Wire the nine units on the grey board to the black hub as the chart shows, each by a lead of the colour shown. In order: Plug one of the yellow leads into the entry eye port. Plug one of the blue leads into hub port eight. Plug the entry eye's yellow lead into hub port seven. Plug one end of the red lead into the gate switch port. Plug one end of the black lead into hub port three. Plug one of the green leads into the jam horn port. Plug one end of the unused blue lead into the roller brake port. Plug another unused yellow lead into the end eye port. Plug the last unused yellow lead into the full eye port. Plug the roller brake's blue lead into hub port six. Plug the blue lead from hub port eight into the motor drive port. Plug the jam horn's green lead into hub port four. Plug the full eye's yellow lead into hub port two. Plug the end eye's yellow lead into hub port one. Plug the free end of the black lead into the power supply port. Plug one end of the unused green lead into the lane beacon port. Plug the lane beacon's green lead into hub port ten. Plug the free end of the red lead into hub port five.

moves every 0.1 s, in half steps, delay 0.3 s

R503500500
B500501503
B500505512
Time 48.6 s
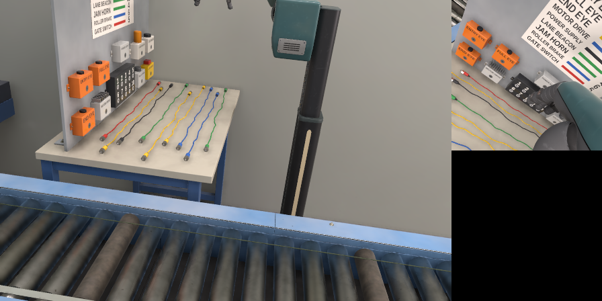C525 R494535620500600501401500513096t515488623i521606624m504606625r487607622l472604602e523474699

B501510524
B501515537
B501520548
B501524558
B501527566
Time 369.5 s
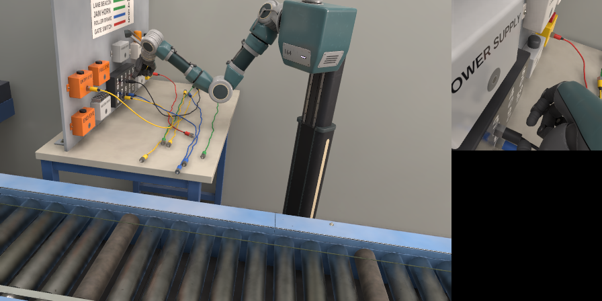C525 R415621667456590495507509599009t517530606i518564608m506543574r490540566l478539560e508617638

hold
hold
hold
hold
hold
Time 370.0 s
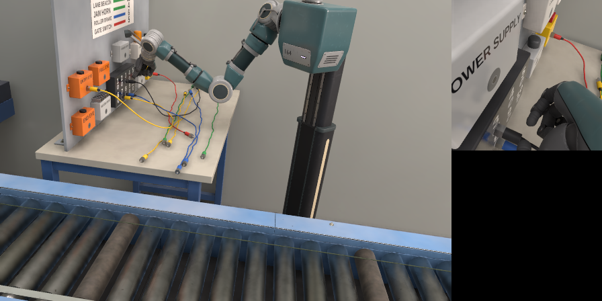C525 R415621667456590495507509599009t517530606i518564608m506543574r490540566l478539560e508617638

hold
hold
hold
hold
hold
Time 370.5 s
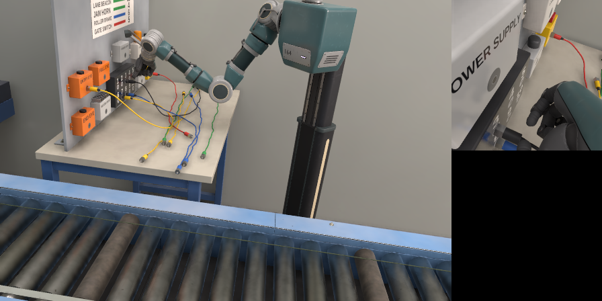C525 R415621667456590495507509599009t517530606i518564608m506543574r490540566l478539560e508617638

hold
hold
hold
hold
hold
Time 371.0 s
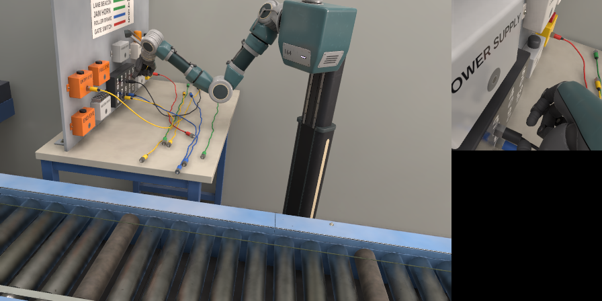C525 R415621667456590495507509599009t517530606i518564608m506543574r490540566l478539560e508617638

hold
hold
hold
hold
hold
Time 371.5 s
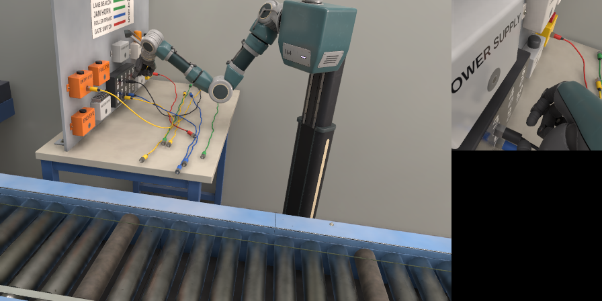C525 R415621667456590495507509599009t517530606i518564608m506543574r490540566l478539560e508617638

hold
hold
hold
hold
hold
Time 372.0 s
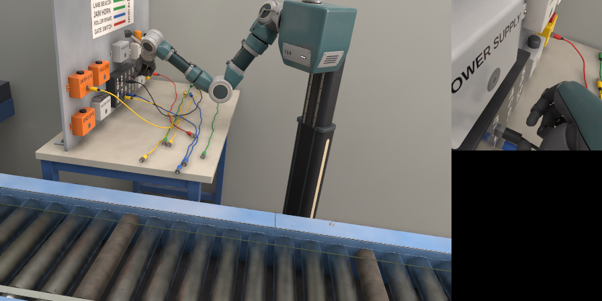C525 R415621667456590495507509599009t517530606i518564608m506543574r490540566l478539560e508617638

hold
hold
hold
hold
hold
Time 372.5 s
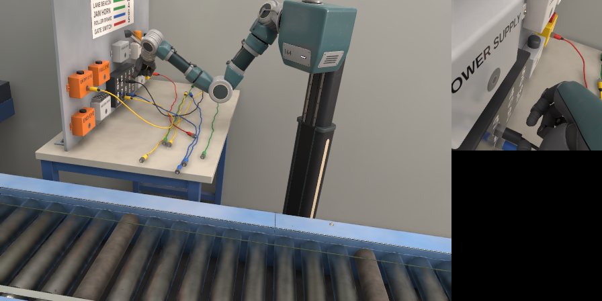C525 R415621667456590495507509599009t517530606i518564608m506543574r490540566l478539560e508617638

hold
hold
hold
hold
hold
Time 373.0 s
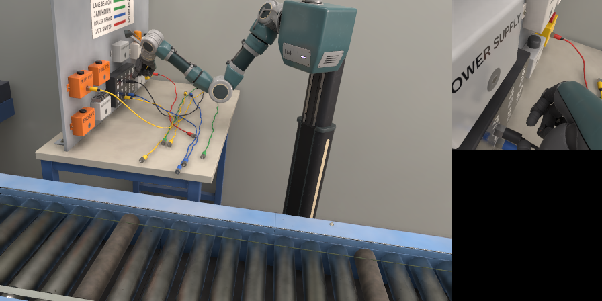C525 R415621667456590495507509599009t517530606i518564608m506543574r490540566l478539560e508617638

hold
hold
hold
hold
hold
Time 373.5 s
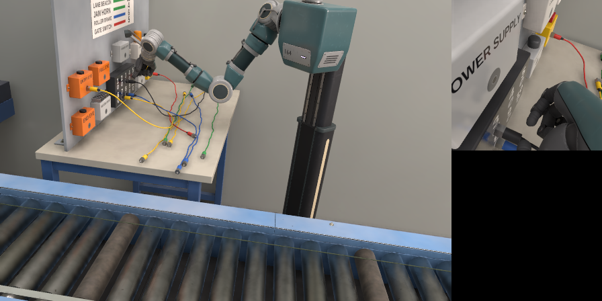C525 R415621667456590495507509599009t517530606i518564608m506543574r490540566l478539560e508617638

hold
hold
hold
hold
hold
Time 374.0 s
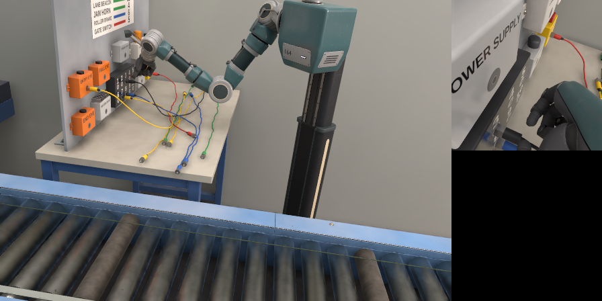C525 R415621667456590495507509599009t517530606i518564608m506543574r490540566l478539560e508617638

hold
hold
hold
hold
hold
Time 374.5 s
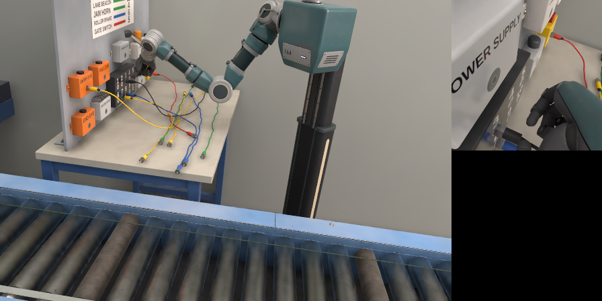C525 R415621667456590495507509599009t517530606i518564608m506543574r490540566l478539560e508617638

hold
hold
hold
hold
hold
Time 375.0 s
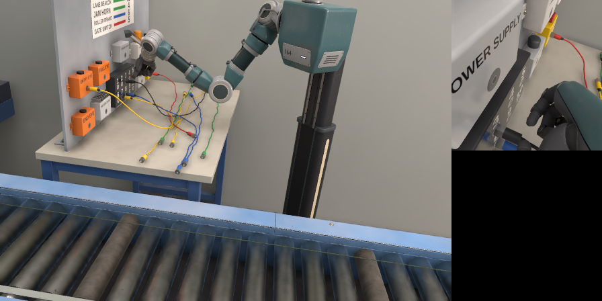C525 R415621667456590495507509599009t517530606i518564608m506543574r490540566l478539560e508617638

hold
hold
hold
hold
hold
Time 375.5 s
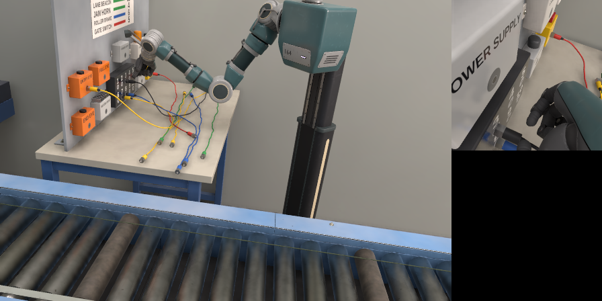C525 R415621667456590495507509599009t517530606i518564608m506543574r490540566l478539560e508617638

hold
hold
hold
hold
hold
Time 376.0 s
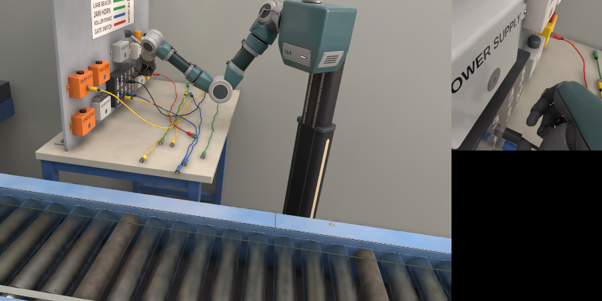C525 R415621667456590495507509599009t517530606i518564608m506543574r490540566l478539560e508617638

hold
hold
hold
hold
R515482504501498498500t500497500i500502500
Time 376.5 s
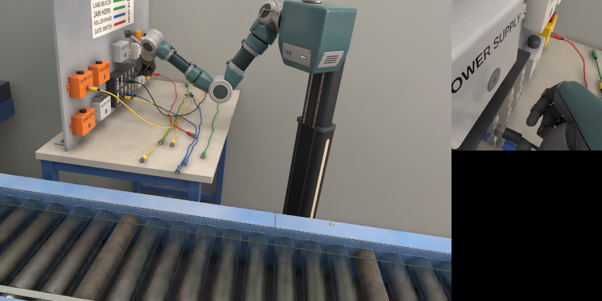C525 R415621667456590495507509599009t517530606i518564608m506543574r490540566l478539560e508617638

R528466506504494495500
R544460511510486490500t500498500
R552464514516478482500e511508521
R559472518517472478500e516510505
R563478520517472478500e523512493
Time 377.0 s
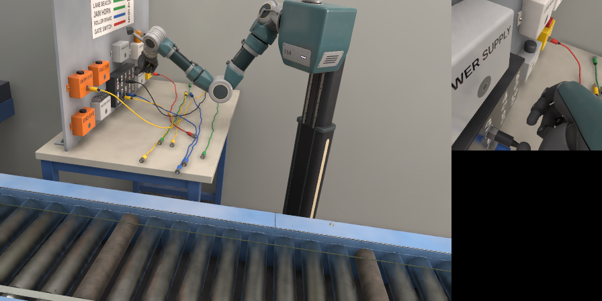C525 R420616669460591496503506600013t517527606i518566608m506543574r490540566l478539560e509618640

R566486523519472479500e530516507
R566488525519472479500e533518515
R565494534519472479500e535516517
R561496539519472479500
R557498544519472479500e536514538
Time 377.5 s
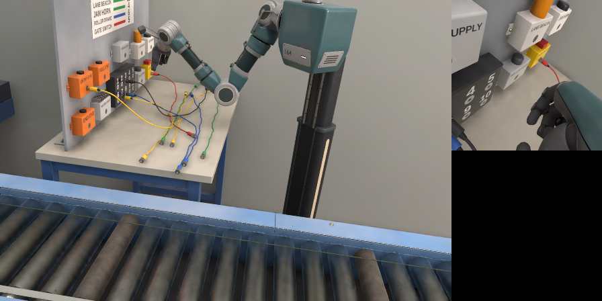C525 R436611675478597504478491597013t517527606i518566608m506544574r490540566l478539560e516622643

R555498550519472479500e535512527
R552502554517470478500e538510529
R550504556519470479500e545508547
R547504561519470479500e551506562
R545506562517472481500e555502562
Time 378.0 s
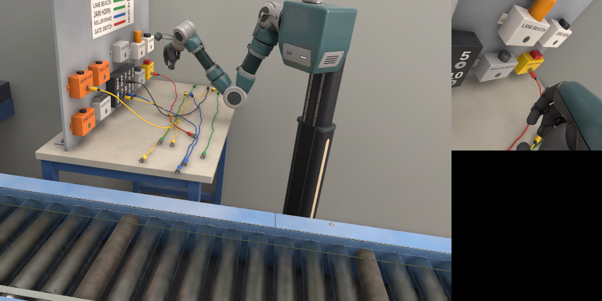C525 R451611687494598516451483586013t517527606i518566608m506544574r490540566l478539560e526625649

R543506566519472482500e558498562
R545508567519470482500
R542510570519470482500
R541512572519470482500
R540516576519470482500
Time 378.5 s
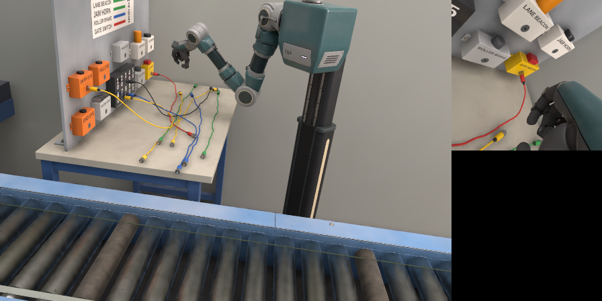C525 R463613705505594533428481566013t517527606i518566608m506544574r490540566l478539560e541626665

R541520579519470482500
R541526579521472483500
R541530579521472483500e592460555
R541536582519470485500e596452556
R541544582521470486500e589452545
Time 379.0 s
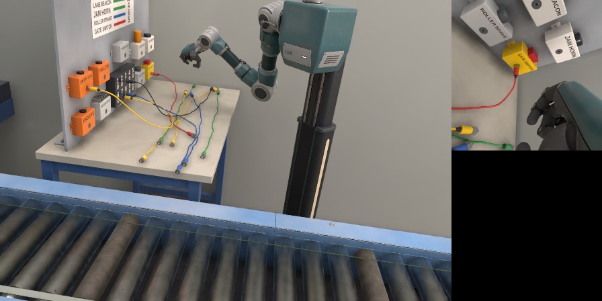C525 R473618725509586551410485541013t517527606i518566608m506544574r490540566l478539560e561621678

R542554580521470486500e579456528
R541562574522470484500e569456522
R541570569522470484500
R538578562521472486500
R531568549514482491500
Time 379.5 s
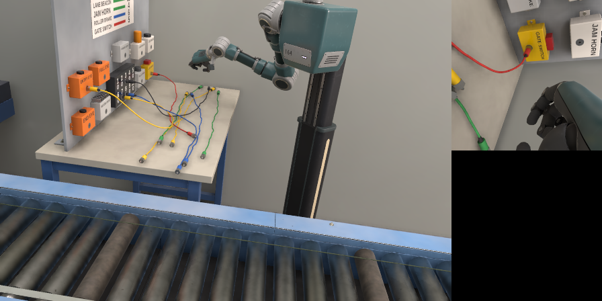C525 R483630747505573568401493514013t517527606i518566608m506544574r490540566l478539560e583609688

R521552531507492498500
R509526512
R502508501
hold
hold
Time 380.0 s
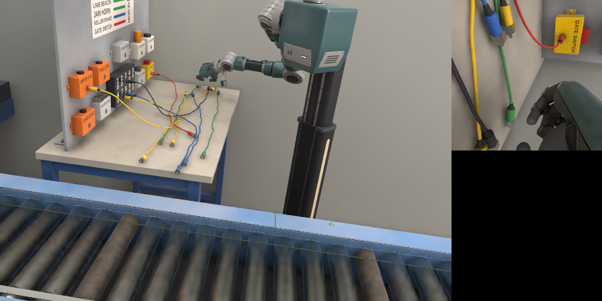C525 R490645759500565576400500500013t517527606i518566608m506544574r490540566l478539560e589604690

hold
hold
R498498496
R496498495
hold
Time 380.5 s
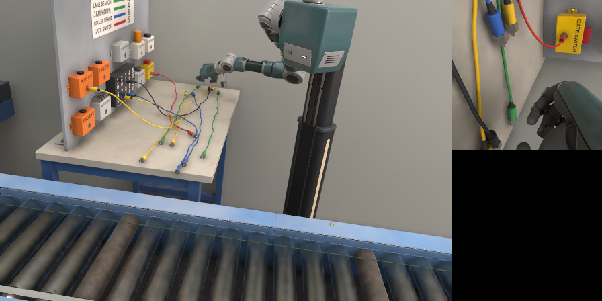C525 R490645759500565576400499500013t517527606i518566608m506544574r490540566l478539560e589604690

R498500496
hold
hold
hold
hold
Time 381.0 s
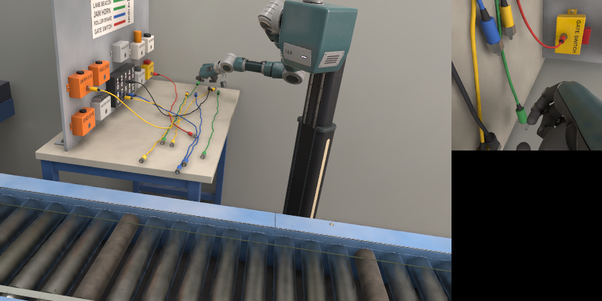C525 R489645759500565576400499500013t517527606i518566608m506544574r490540566l478539560e589604690

hold
hold
hold
hold
hold
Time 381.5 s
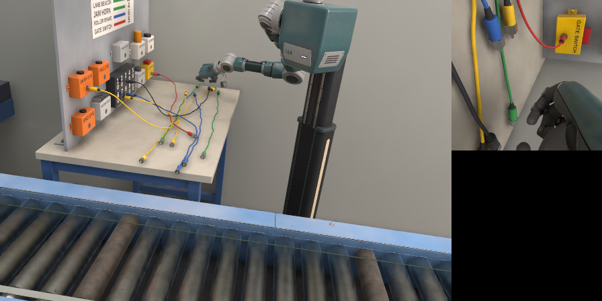C525 R489645759500565576400499500013t517527606i518566608m506544574r490540566l478539560e589604690

hold
hold
hold
hold
hold
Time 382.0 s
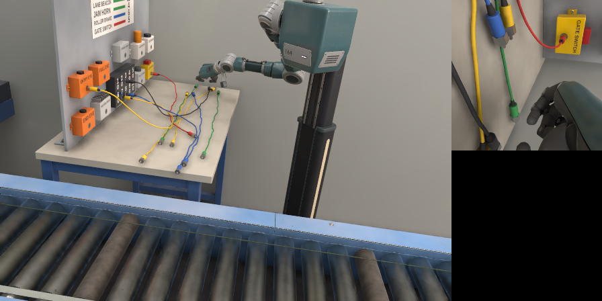C525 R489645759500565576400499500013t517527606i518566608m506544574r490540566l478539560e589604690

hold
hold
hold
hold
hold
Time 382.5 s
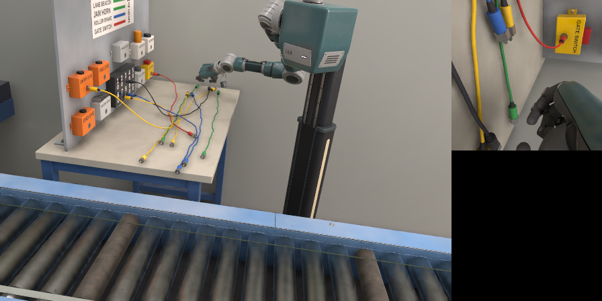C525 R489645759500565576400499500013t517527606i518566608m506544574r490540566l478539560e589604690

hold
hold
hold
hold
hold
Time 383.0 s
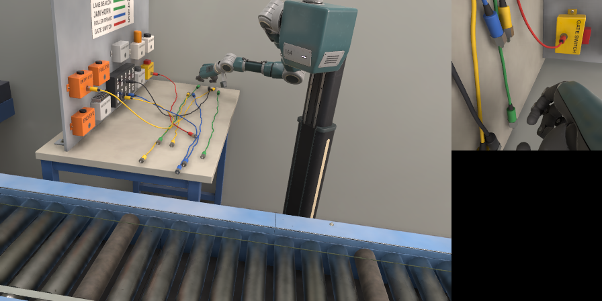C525 R489645759500565576400499500013t517527606i518566608m506544574r490540566l478539560e589604690

hold
hold
hold
hold
hold
